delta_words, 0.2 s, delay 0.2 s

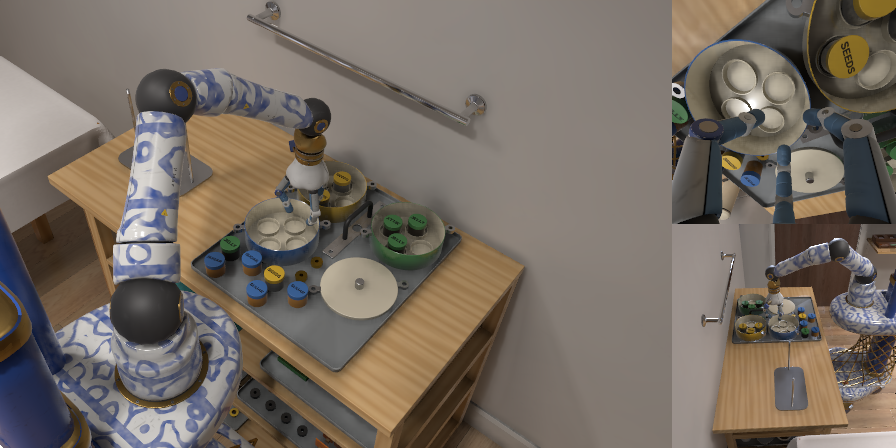R -14 1032 1051, -4 100 -3, 99 4 -14, 51, tips 0 -33 146, 29 17 146, -29 17 146. Base. Camera 1121, 4 71 70, 100 -5 0

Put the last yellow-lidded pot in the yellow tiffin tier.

R left 38 near 99 tipaway 1 ccw 1 tipright 2 close 1t500500500i500500500m500500500 B500500500
